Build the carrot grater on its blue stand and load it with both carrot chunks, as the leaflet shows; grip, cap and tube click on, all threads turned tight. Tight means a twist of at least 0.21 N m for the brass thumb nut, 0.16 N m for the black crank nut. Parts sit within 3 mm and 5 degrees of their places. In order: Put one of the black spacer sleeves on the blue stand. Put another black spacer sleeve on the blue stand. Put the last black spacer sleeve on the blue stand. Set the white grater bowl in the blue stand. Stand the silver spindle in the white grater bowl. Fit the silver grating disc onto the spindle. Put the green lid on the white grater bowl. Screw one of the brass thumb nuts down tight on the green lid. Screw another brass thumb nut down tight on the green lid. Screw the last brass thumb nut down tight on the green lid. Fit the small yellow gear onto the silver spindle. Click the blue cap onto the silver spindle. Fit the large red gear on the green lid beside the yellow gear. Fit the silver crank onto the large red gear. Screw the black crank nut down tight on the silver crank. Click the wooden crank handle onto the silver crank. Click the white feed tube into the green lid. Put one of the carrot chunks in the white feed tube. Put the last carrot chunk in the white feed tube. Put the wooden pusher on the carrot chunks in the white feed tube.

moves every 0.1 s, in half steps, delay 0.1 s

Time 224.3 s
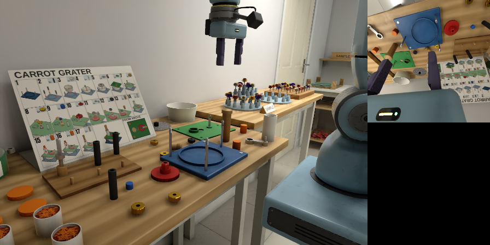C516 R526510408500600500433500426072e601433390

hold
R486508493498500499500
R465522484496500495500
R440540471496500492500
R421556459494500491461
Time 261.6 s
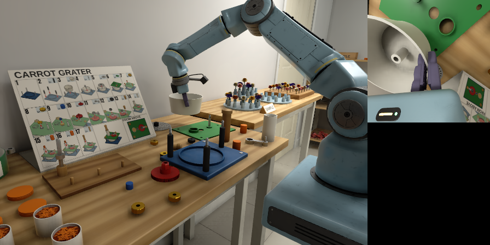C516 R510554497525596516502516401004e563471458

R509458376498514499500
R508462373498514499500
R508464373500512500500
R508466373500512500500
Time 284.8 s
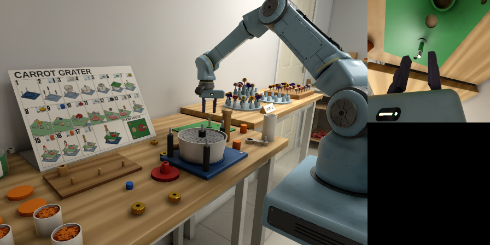C516 R528566513498600491402500519032e578474468

R500500500
hold
hold
hold
R507518497
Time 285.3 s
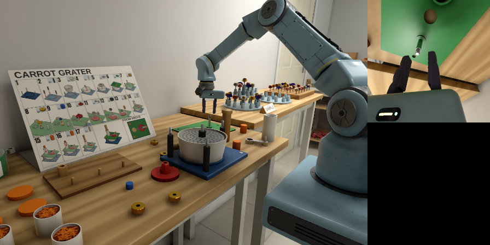C516 R529566514498600491402500519032e578474468

R512538496502502501500
R515548496
R512548496
R508538496
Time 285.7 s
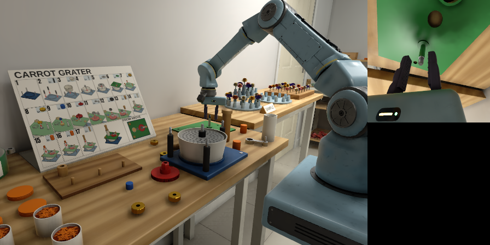C516 R531575513497600492402499520032e579477470

R505526496
R502514497e503508507
Re504506505
hold
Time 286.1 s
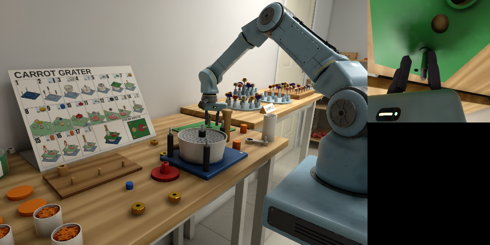C516 R532579512497600492402499520032e579478471

R500498500501500498468
hold
R502500501500500500500
hold
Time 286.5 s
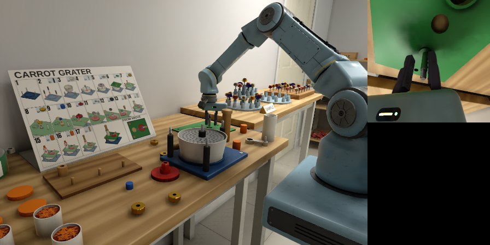C516 R532579512498600492402500520014e579478471

hold
hold
hold
hold
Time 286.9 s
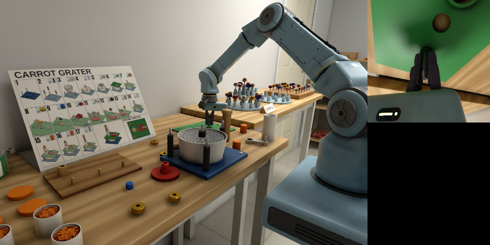C516 R532579512498600492402499520009e579478471

hold
hold
R498472499
R499440497
R498406492
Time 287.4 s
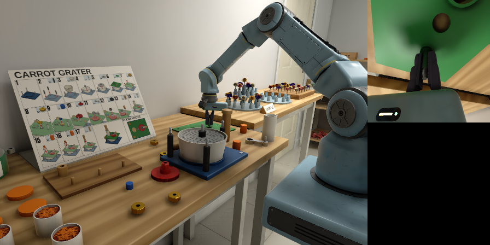C516 R532575512498600492402500520009e580475469

R500388486
R499384473e522438452
R497386457499498502500
R496402435499496502500
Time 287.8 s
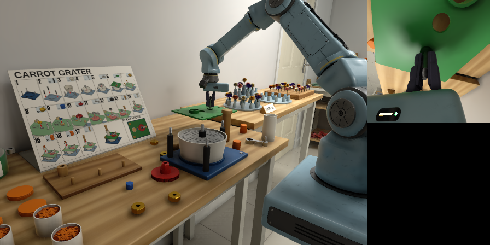C516 R532552508498600492402499520009e584462458

R493416413500496500500
R493440396500496500500
R491466385500496500500
R492490379500494500500
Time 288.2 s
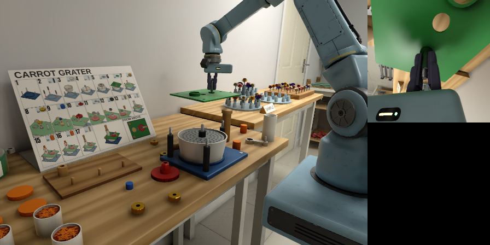C516 R530536488498600493401499517009e586448442

R492508379
R491522381497496501500e501476452
R490528380498494499500e496482459
R492532391500494500500
